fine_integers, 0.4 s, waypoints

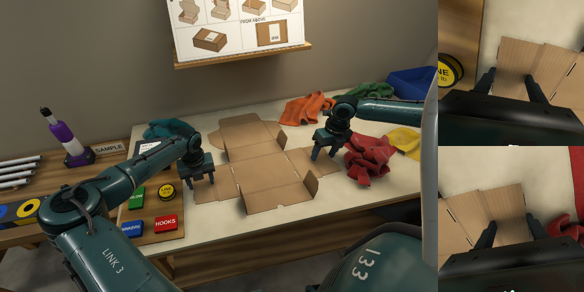R 519 -228 18, 0 5 -100, 1 -100 -5, 63. L 511 229 15, 1 -5 -100, 2 -100 5, 63. Base. Camera 83 212 600, 71 -9 -70, -20 -98 -7
51924,-22834,1763,-30953,-182,55,6303,51077,22922,1546,30913,385,98,6301,0,0,0

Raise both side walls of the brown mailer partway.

51939,-21775,3296,-32152,-258,2,6181,51080,21956,3142,32070,345,199,6181,1,2,0
